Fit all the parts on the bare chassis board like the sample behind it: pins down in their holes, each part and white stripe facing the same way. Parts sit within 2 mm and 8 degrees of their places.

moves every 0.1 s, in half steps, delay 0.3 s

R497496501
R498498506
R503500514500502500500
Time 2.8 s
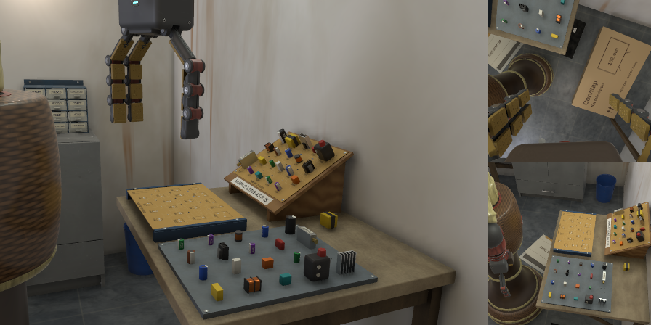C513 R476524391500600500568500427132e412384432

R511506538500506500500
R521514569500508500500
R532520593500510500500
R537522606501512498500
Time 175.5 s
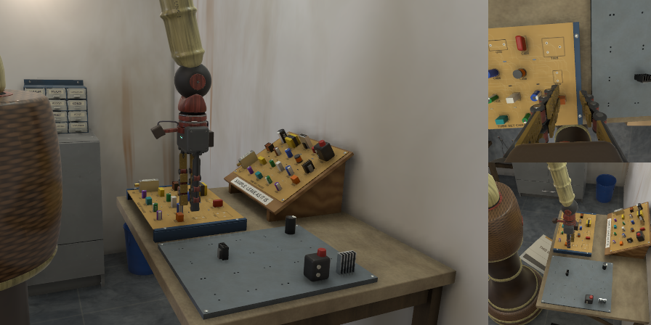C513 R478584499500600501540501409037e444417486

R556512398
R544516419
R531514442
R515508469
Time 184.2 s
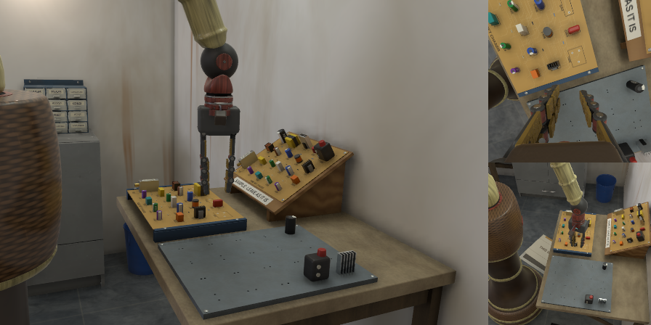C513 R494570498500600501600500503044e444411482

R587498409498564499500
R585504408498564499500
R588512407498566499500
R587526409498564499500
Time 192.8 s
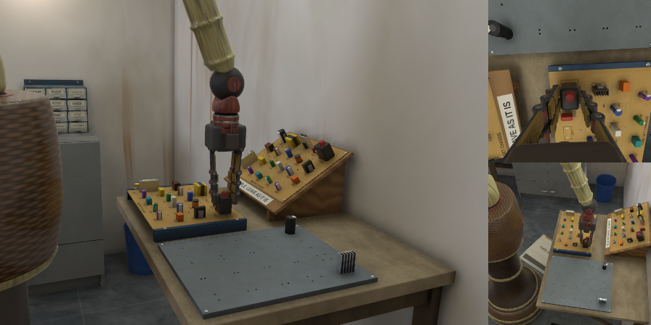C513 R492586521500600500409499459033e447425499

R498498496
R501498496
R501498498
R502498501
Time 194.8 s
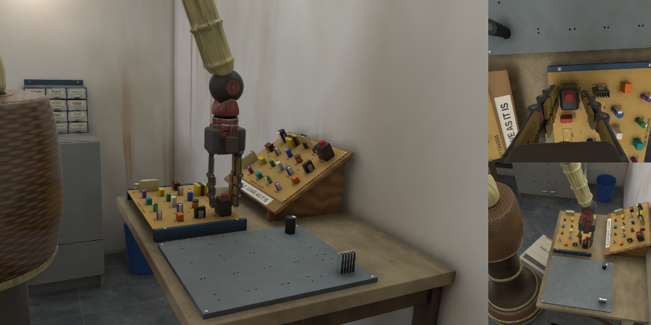C513 R492587521500600500409500459044e448426499

R507446493
R519454479500500500504
R545466453
R567480432
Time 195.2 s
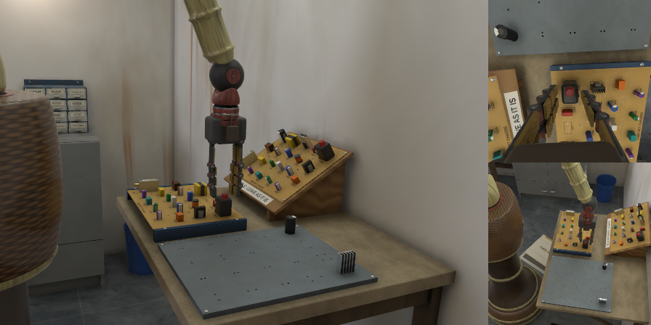C513 R493578520500600500409500459043e445419496

R584490417
R589496410
R590498408
R590498408498500499500
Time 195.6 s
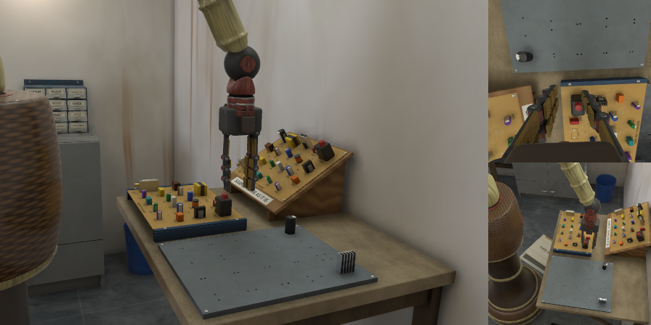C513 R506574507500600501409500459048e450419487

R587498409
R586502410
R589510410
R589520410
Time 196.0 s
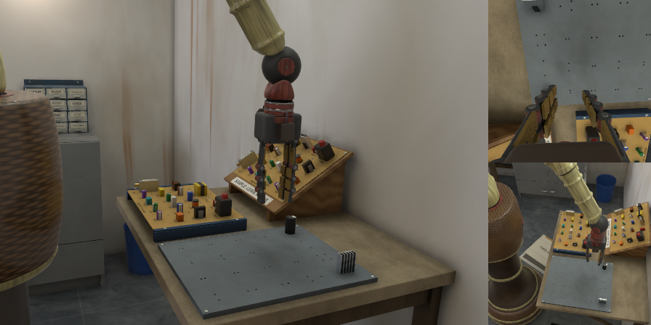C513 R526574487499600501409500459047e459426475

R587530412
R580536419
R563534434
R541526456
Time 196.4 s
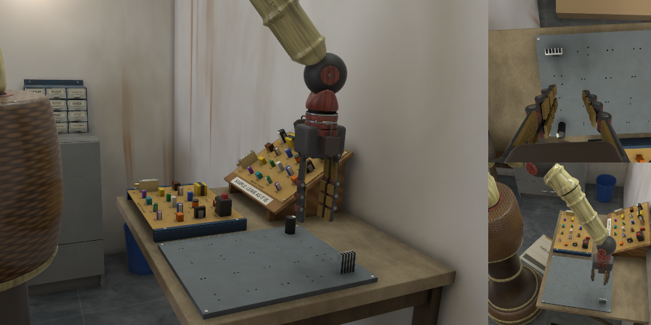C513 R546578467499600501409499459048e469439464

R519514479
R505504496
hold
hold
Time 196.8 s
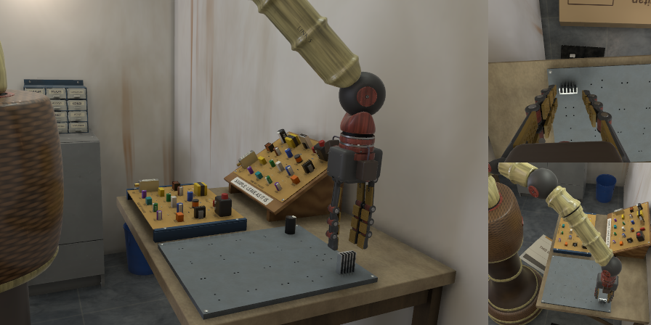C513 R557585456499600501409499459048e474451458

hold
R497506498
R497516498498498499500
R496522499
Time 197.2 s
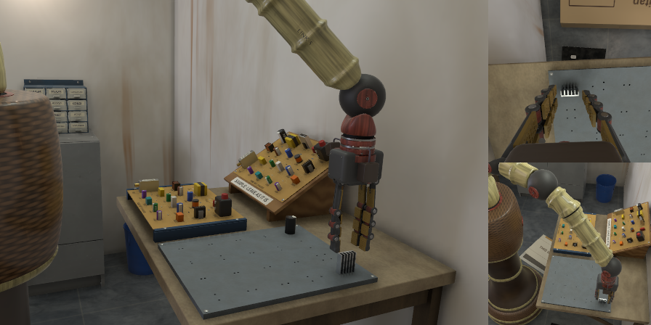C513 R557585457500600500409500459047e474451458

R497522501500500500478
R497518501
R497510501
R496502499
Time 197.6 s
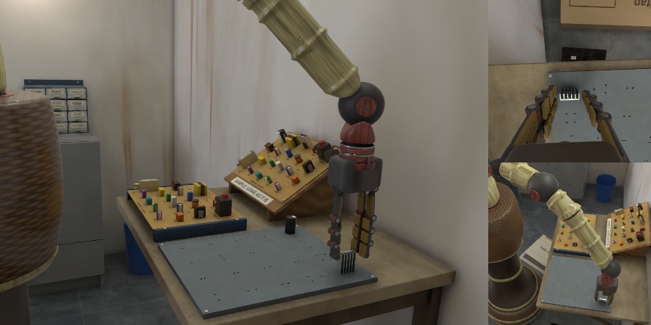C513 R557590456500600500409500458048e475455458

hold
R496498499
hold
R497500501
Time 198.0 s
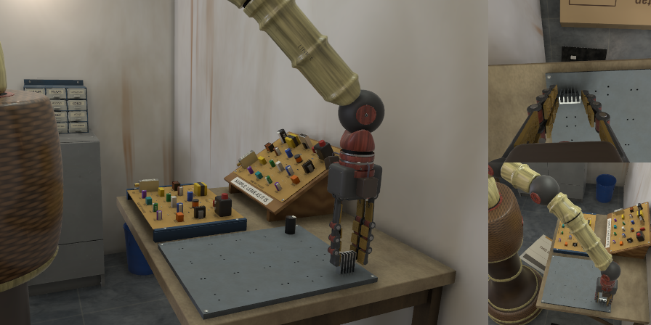C513 R557592456500600500409500458037e475457458

hold
hold
R497490501
R496474502
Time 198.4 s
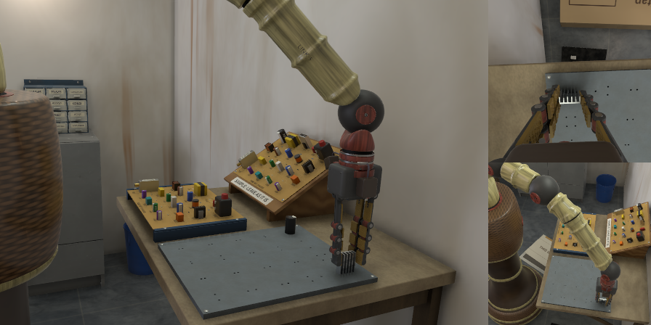C513 R557592456500600500409500458035e475457458

R492442509500496500500
R481416518500490500500
R461400544500478500500
R439402570500466500500
